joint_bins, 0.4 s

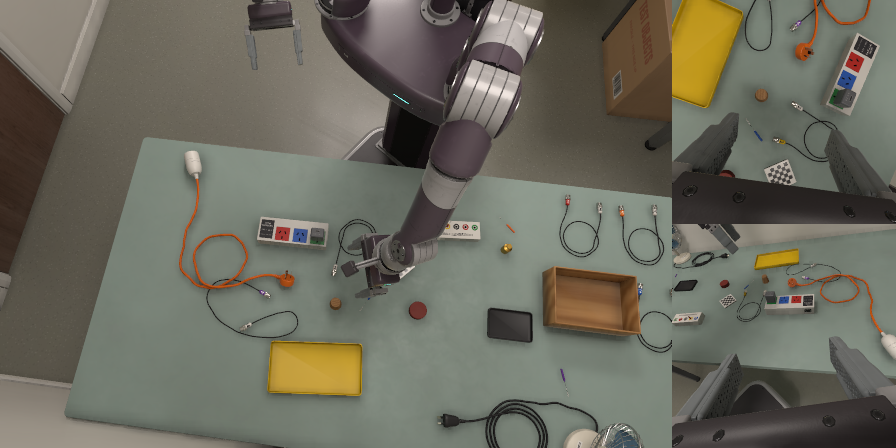R joints 63 3 45 133 68 54 0, 261 -211 282, 52 62 -58, 76 -65 -2, 94. L joints 19 26 36 89 49 28 79, 482 247 201, 25 -29 -92, -63 -78 7, 94. Torso joints 781. Base. Camera 674 356 1175, -23 -21 -95, -68 73 0

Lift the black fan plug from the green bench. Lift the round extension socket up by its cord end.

130 128 128 128 126 128 128 255 128 126 129 129 129 127 127 255 128 182 186 177
